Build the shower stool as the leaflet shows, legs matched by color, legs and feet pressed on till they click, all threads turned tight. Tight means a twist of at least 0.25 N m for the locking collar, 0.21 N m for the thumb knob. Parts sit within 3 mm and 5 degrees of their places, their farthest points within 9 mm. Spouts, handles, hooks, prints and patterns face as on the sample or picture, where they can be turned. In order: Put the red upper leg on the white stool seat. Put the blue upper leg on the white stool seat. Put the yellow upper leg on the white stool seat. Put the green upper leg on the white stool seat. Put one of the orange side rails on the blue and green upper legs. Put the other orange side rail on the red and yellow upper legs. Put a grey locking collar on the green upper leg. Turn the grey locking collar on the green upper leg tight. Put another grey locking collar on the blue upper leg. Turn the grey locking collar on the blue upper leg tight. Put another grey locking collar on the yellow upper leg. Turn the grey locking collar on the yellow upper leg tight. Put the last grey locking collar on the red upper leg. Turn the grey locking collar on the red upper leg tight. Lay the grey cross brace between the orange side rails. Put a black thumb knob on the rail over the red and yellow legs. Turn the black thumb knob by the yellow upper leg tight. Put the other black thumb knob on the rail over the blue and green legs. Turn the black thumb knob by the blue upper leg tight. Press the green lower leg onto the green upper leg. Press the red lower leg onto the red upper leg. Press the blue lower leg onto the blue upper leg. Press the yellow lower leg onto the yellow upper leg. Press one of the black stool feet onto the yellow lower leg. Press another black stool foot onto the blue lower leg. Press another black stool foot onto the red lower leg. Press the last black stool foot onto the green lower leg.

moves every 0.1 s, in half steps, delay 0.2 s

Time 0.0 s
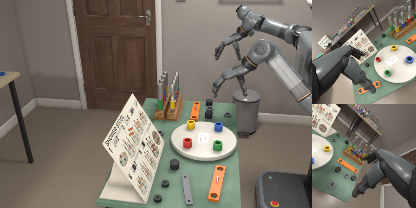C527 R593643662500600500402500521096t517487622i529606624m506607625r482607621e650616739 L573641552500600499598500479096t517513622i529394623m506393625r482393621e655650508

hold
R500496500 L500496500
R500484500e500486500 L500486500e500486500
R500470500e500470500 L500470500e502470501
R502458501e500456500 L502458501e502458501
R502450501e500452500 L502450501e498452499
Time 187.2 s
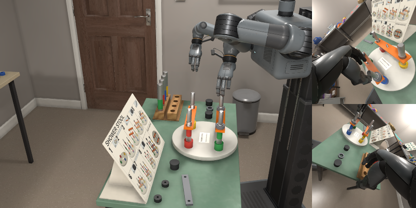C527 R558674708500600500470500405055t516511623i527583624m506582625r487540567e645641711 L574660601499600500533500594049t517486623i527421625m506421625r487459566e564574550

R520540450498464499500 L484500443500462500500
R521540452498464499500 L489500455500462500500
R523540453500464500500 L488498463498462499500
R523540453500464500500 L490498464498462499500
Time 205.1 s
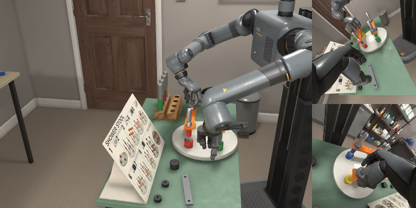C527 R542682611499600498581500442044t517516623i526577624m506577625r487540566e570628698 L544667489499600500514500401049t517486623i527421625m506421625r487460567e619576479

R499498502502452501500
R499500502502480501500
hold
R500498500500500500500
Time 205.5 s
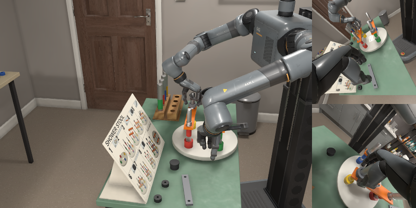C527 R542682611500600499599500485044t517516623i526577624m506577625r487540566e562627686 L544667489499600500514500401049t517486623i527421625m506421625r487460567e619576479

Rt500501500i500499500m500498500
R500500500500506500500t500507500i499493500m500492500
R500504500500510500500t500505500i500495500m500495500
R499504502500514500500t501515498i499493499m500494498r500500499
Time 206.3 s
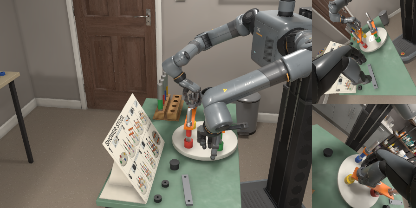C527 R541682611500600499596500471029t517525623i526570624m506572624r487540564e563627688 L544667489499600500514500401049t517486623i527421625m506421625r487460567e618576479

R502502499500596500500t505538483i498478493r500500497
R502502499498600499500t505537485i498480494m500479492r500500497
R501502498498602499500t505534487i499482495m500481493r500500497
R499504498500604500500t505530489i499484496m500482494
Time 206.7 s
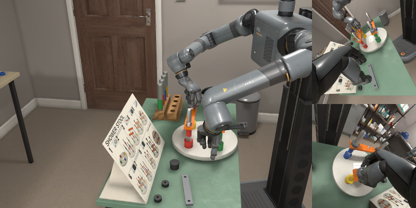C527 R542682611500600500560500420028t516526623i526570624m506571624r487540561e573629699 L544667490499600500514500401049t517486623i527421625m506421625r487460567e618576479

R499504498500604500500t504528490i499485496m500484494r500501498
R499502498500602500500t503525492i499486497m500485496
R499502496498602499500i499487497m500486496r500501499
R497504495499604502500t503524493r500501499
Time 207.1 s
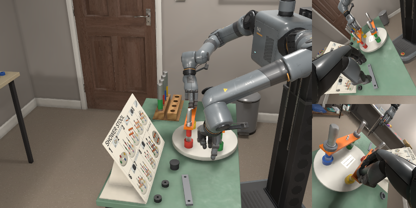C527 R542683611501600500487500401029t517525623i526570624m506571624r487541558e587630711 L544667489499600500514500401049t517486623i527421625m506421625r487460567e618576479

R497504497499604502500t503524493i499489497m500487496r500501499
R496504499500604500500t502522493i499490497m500489496
R496504499502604501500r500501500
R496504499502604501500t503524493i499489497m500488496
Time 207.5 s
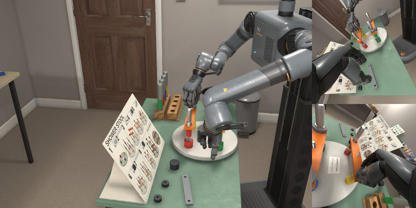C527 R542682610501600498422499437029t517524623i526569624m506570624r486542556e601645707 L544667489499600500514500401049t517486623i527421625m506421625r487460567e618576479

R496504499502604501500t503528491i499488497m500487495
R496504501502602501500t504532489i499486496m500485495
R496504501502592499500
R496502501502574499500
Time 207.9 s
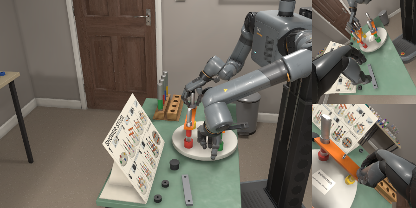C527 R542683609500600498400500510029t516524623i526569624m506570624r486543557e608661686 L544667489499600500514500401049t517486623i527421625m506421625r487460567e619576479

R498502501502542501500
hold
Rt505530490i499488497m500486495
Rt505529491m500487495
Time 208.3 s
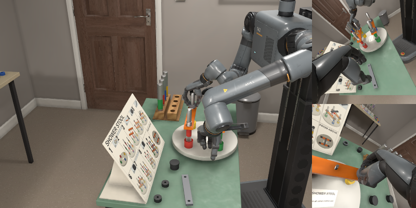C527 R541683609499600498414500551029t516524623i525568624m506570624r486543557e609666669 L544667489499600500514500401049t517486623i527421625m506421625r487460567e619576479

R499500502500500500500t503520495i499492498m500491497
Rt500506499i500497499m500497499
Rt499500500i500501500m500501500
R498500499502500499500t500499500i500501500
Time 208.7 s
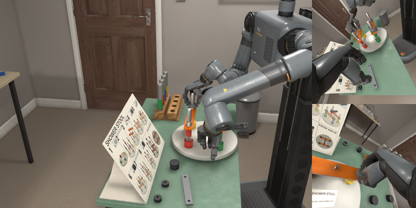C527 R541682609499600498414500551030t516523623i526569624m506570624r486543557e609666668 L544667489499600500514500401049t517486623i527421625m506421625r487460567e619576479

R500500500502494499500t500499500i500502500m500502500
R500500500500468500500t500499500i500502500m500503500
R500500500500440500500t500494500i501506500m500506500r500499502
R501500502500418500500m500504500r500498506e498474596
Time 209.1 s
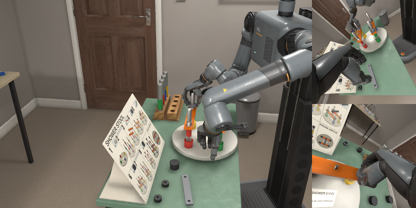C527 R541682609500600499412500547034t516521623i526571624m506572624r486543557e609666668 L544667489499600500514500401049t517486623i527421625m506421625r487460567e618576479

R503500503500406500500t500495500r500497507
R503498503498402501500t501499500r500499506
R504498501498400501500t501501500r500500504e483436604
R502498501500400500500
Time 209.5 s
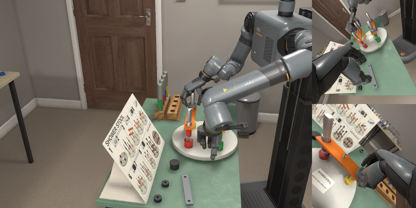C527 R541683610500600500401500487045t516515624i526576624m506577624r487540563e609661686 L544667489499600500514500401049t517486623i527421625m506421625r487460567e618576479

R502498501500398500500r500500502
R502498501498398499500t500501500
R499498502498400499500
R499498504498402499500
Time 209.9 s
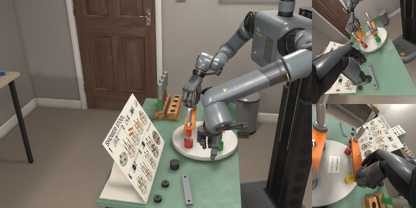C527 R542683610500600500437500423044t517516624i526576624m506577624r487541566e602646706 L544667489499600500514500401049t517486623i527421625m506421625r487460567e618576479

R499498502498400499500e429438501
R498496501498400499500
R498496501498400499500
R500498500498400499500
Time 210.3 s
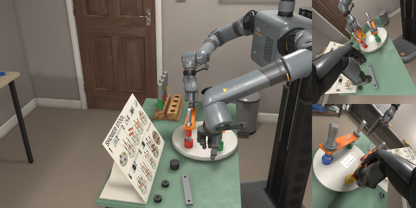C527 R542683611499600500506500400044t517516624i526576624m506577624r487541567e587630711 L544667489499600500514500401049t517486623i527421625m506421625r487460567e619576479

R500498500500400500500
R500498500500400500500
R500498500501402498500
R500498500502412499500
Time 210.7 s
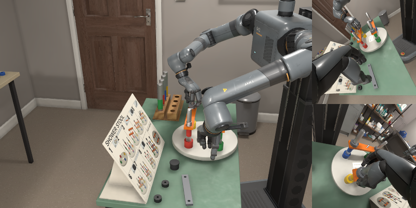C527 R542683611499600499572500430044t517516624i526576624m506577624r487541567e573627701 L544667489499600500514500401049t517486623i527421625m506421625r487460567e619576479

R498498499502430501500
R500500500500460500500
hold
hold
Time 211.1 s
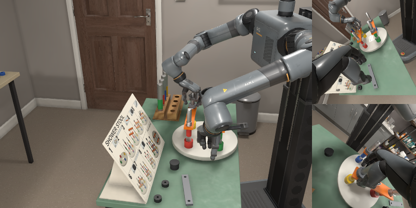C527 R541682611500600498598500481044t517516624i526576624m506577624r487541567e563626688 L544667489499600500514500401049t517486623i527421625m506421625r487460567e619576479

R500498500
hold
R501500498
R501502498500504500500t500506500i499495500m500494500
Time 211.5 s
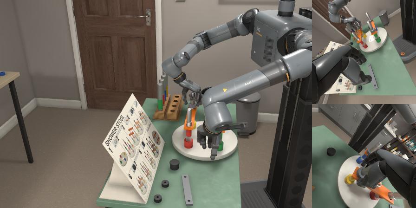C527 R541682611500600498599500483044t517516624i526576624m506577624r487541567e562626687 L544667489499600500514500401049t517486623i527421625m506421625r487460567e619576479

R500504500500508500500t500507500i499493500m500493500
R500504500500514500500t501512498i500495500m500495499r500500499
R500502500500520500500t502526493i499489498m500489496r500500497
R500502500500536500500t504539484i499481494m500482492
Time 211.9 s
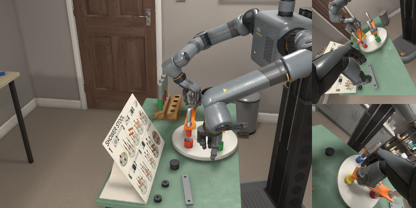C527 R541683611500600499598499479034t517521624i526572624m506572625r487541567e562626687 L544667489499600500514500401049t517486623i527421625m506421625r487460567e618576479

R502502501500556500500t505540483i498479494m500481492r500500497
R504502501500576500500t506541482i498477493m500478492r500500497
R504502499500592500500r500500497
R502502499500600500500t506539483i498478493m500480492r500500497
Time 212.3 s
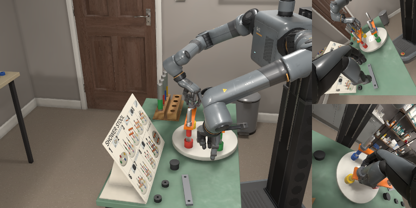C527 R541683611500600499585500448029t516525623i526571624m506571623r487541563e566627692 L544667489499600500514500401049t517486623i527421625m506421625r487460567e618576479

R502502499500602500500t506536485i498480494m500482493r500500497
R501504498498600499500t506532488i499483495m500485494
R501504496498602499500t505530490i499484496m500486495r500501498
R501504496500602500500t504528491i499485497m500487496r500501498
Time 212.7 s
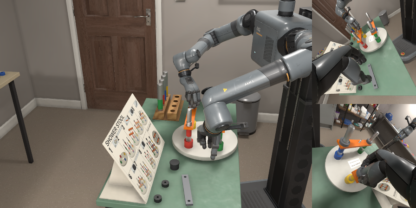C527 R542683611500600500527500404029t516525623i526571624m506570624r487541559e579628706 L544667489499600500514500401049t517486623i527421625m506421625r487460567e618576479

R501502496500600500500t504527491
R502504494498600499500i499486496m500488496r500501499
R500504494499602502500t504525492i499487496m500489496
R499502496500604500500t504525493i499488497m500490497
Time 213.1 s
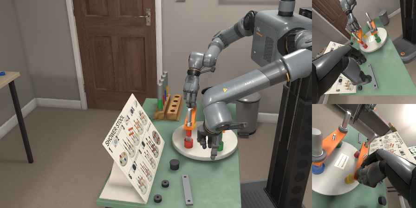C527 R542683610501600500454500411030t516524623i526570625m506570624r487542557e592633712 L544667490499600500514500401049t517486623i527421625m506421625r487460567e618576479

R497502495500602500500
R497504495502604501500t504527492i499487497m500489497
R497504495502602501500
R497504497502602501500
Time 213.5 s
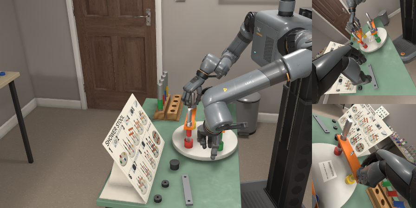C527 R542683610501600498405500467030t516523623i526570624m506569624r486542557e605652700 L544667489499600500514500401049t517486623i527421625m506421625r487460567e618576479

R497504497502592501500
R497504497502578499500
R497502497501548498500
R497502497500518500500
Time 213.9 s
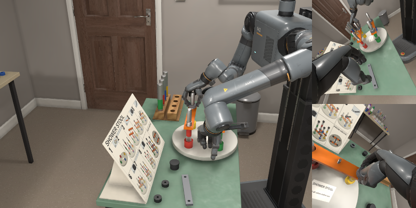C527 R541683610500600498407500537030t515523623i526570624m506570624r486542557e609664677 L544667489499600500514500401049t517486623i527421625m506421625r487460567e619576479

hold
Rt507527492i499488497
R498500499500500500500t505522494i499491497m500491497
Rt502508498i500496499m500497499
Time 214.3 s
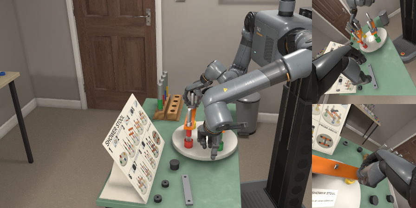C527 R541683610500600498414501551030t515523623i526570624m506570624r486542557e609666669 L544667489499600500514500401049t517486623i527421625m506421625r487460567e619576479

R497500497502498499500t499500500i500501500m500501500
Rt499499500m500501500
R499498498500496500500t499499500i500502500m500502500
R499498498500474500500t500499500i500502500m500502500
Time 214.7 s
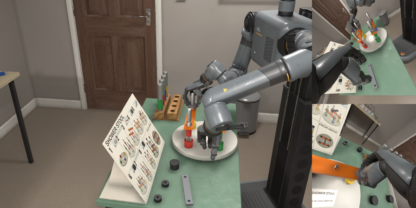C527 R541683610500600499414501550033t515521623i526571624m506571624r486542557e609666669 L544667489499600500514500401049t517486623i527421625m506421625r487460567e618576479

R501500498502446501500t500495500i500505500m500505500r500500501
R502500501500422500500t501495500m500506500r500499505
R503500503500408500500t501497500r500499505e495460607
R503500503500404500500m500501500r500499505
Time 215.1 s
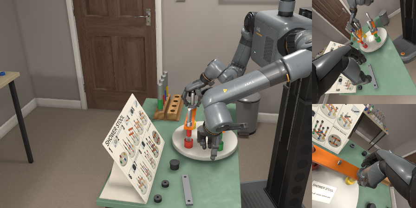C527 R541683609500600499403500525041t515518623i526575624m506575624r487542557e609665675 L544667489499600500514500401049t517486623i527421625m506421625r487460567e619576479

R501500502500402500500t501501500i500501500r500499505
R502500501498400499500r500499504
R502498501498400501500e456416583
R499498502498402501500r500500501
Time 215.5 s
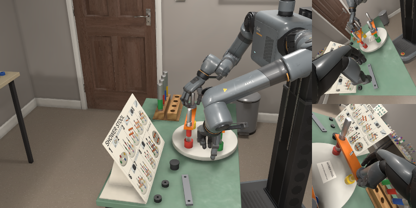C527 R542683609500600500411500454044t516516623i526577624m506577624r487541565e606654697 L544667489499600500514500401049t517486623i527421625m506421625r487460567e618576479

R499498504498402499500r500500501
R497498503500402500500e428418524
R497498503500402500500
R498498501498402499500e429458480
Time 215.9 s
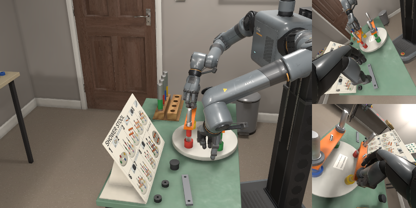C527 R542683610500600499465499406044t516517623i526577624m506577624r487540566e594636711 L544667489499600500514500401049t517486623i527421625m506421625r487460567e618576479

R497498503498400499500
R499498502501400498500
R500498500501400498500
R498498499500400500500
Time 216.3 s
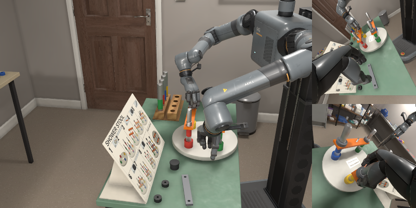C527 R542683611499600499537499407044t516517623i526577624m506577624r487540567e580626708 L544667489499600500514500401049t517486623i527421625m506421625r487460567e619576479

R498498499500400500500
R498498499502412501500
R500498500502426501500
R500498500502454499500
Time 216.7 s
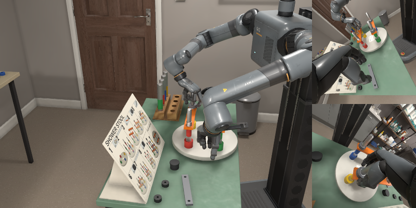C527 R541683611500600498589499455044t516517623i526577624m506577624r487540567e567626695 L544667489499600500514500401049t517486623i527421625m506421625r487460567e619576479

hold
hold
hold
Rt500502500i500498500m500498500
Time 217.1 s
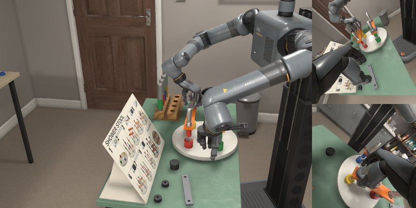C527 R541683611500600499598499481044t516517623i526577624m506577624r487540567e561625687 L544667489499600500514500401049t517486623i527421625m506421625r487460567e619576479

R500502500500504500500t500508500i499493500m500492500
R499504502500510500500t500503500i500498500m500498500
R501504504500516500500t501516497i499493499m500494498r500500498
R499504504499522502500t503529491i499486497m500487495r500500497
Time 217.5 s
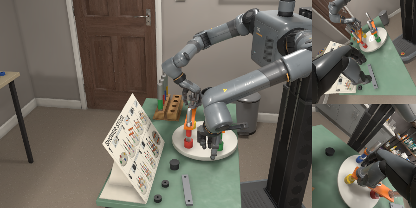C527 R541683611500600499598499479036t516521623i526573625m506573625r487540567e562625687 L544667489499600500514500401049t517486623i527421625m506421625r487460567e619576479

R499504502500542500500t505540483i498479494m500480492r500500497
R502502501500564500500r500500497
R502502501500582500500t506540482i498477493m500477491r500500497
R502502501500594500500r500500497
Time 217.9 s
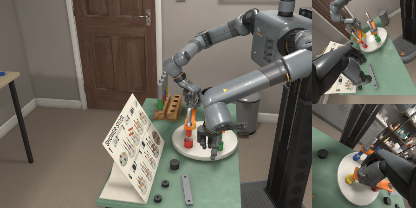C527 R541684611500600499589500455030t516526622i526572624m506573624r487540564e565626691 L544667489499600500514500401049t517486623i527421625m506421625r487460567e619576479

R502502499498602499500t506538483i498478493m500477492r500500497
R500502500498602499500t505536485i498480494m500479493
R500502500500602500500t505534486i498481495m500480493r500501497
R499504498500602500500t504533487i499482495m500481493
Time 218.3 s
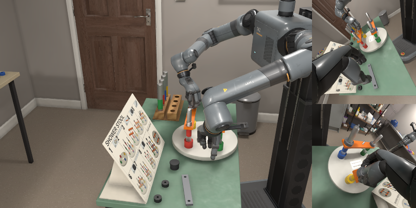C527 R542684611500600499539499408029t516526623i526571624m506573624r487540560e576627705 L544667489499600500514500401049t517486623i527421625m506421625r487460567e618576479

R499504498498602499500t504532488m500481494
R499502498498600499500t504531488i499483495m500482494r500501499
R499504498500602500500t504530489i499483496
R496504499500602500500i499484496m500483494r500501499
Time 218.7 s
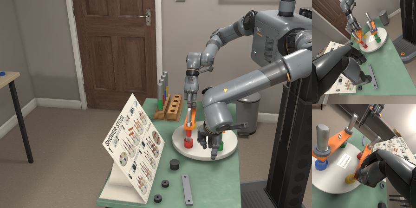C527 R542684610501600499466499406030t517526623i526571624m506573624r487541557e590630713 L544667489499600500514500401049t517486623i527421625m506421625r487460567e619576479

R496502499500602500500t503529490
R496504499502602501500m500484495
R496504501502604501500t502528490i499485496m500485495
R496504501502604501500
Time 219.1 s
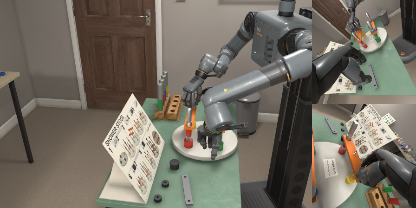C527 R542683610501600498411500455030t517525623i526571624m506572624r486543556e603648704 L544667489499600500514500401049t517486623i527421625m506421625r487460567e619576479

R496502501502600501500t502528491i499486497
R496502501502590501500
R497504503501570498500
R499504504501538498500t503527491i499488497m500487496
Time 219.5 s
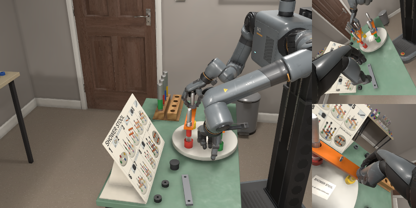C527 R542684609500600498404500528030t517524623i526570624m506572624r486543556e608663681 L544667489499600500514500401049t517486623i527421625m506421625r487460567e619576479

R499504502502512501500
hold
hold
R499500502t502518495i499492498m500491498
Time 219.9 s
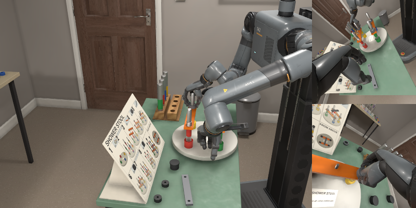C527 R541684609499600498414500550030t516524623i526570625m506571624r486543556e608666670 L544667489499600500514500401049t517486623i527421625m506421625r487460567e619576479

Rt500504499i500498499m500498499
Rt500499500i500501500m500501500
R501500502501494498500t500499500i500501500
R501500502500468500500t500499500i500502500m500502500
R501500502500438500500t500499500i500502500m500503500
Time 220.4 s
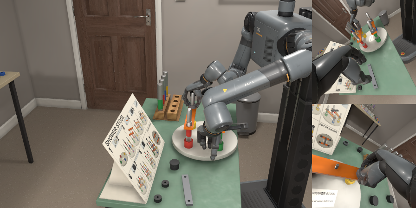C527 R541684610500600499414500550033t516522623i526571624m506572624r486543556e608666670 L544667489499600500514500401049t517486623i527421625m506421625r487460567e619576479

R501500502500412500500t500494500i500505500m500506500r500499503e496466601
R501500502500398500500t500494500m500503500r500498506
R501500502499392502500t500495500r500498506
R502498501498390501500t500499500r500499506e475422609
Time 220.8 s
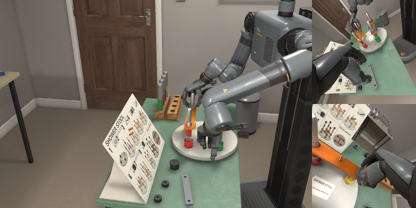C527 R541684610500600499401500512040t517519623i526574625m506576624r487542557e608662683 L544667489499600500514500401049t517486623i527421625m506421625r487460567e618576479

R504498501498388499500t500501500r500500505
R502498501498390499500
R499496502498390499500
R499496504498392499500
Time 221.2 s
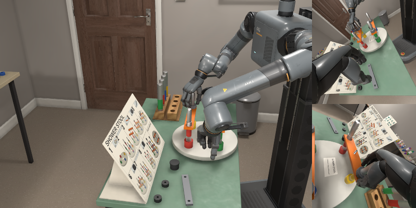C527 R542684610500600500423500436045t517515623i526577625m506577624r487540565e602646706 L544667489499600500514500401049t517486623i527421625m506421625r487460567e618576479

R497498503498392499500e420428501
R497498503498390499500
R498496499498390499500
R499496498498390499500
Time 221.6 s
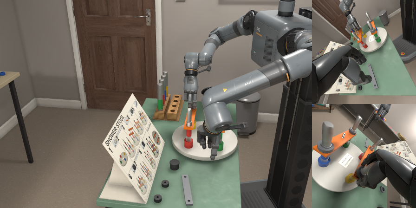C527 R542684611500600500494500400045t517516623i526577625m506577624r487541566e586627712 L544667489499600500514500401049t517486623i527421625m506421625r487460567e619576479

R501496498500390500500
R500496500500392500500
R498498499501404498500
R499498498501420498500
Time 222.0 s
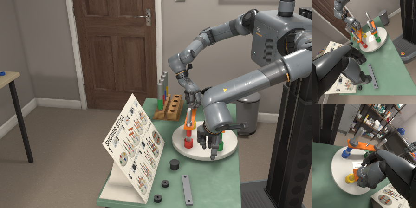C527 R542684611499600499569500427045t517516623i526577625m506577624r487541566e571625700 L544667489499600500514500401049t517486623i527421625m506421625r487460567e619577479

R501500498500454500500
R502500501500484500500
hold
hold
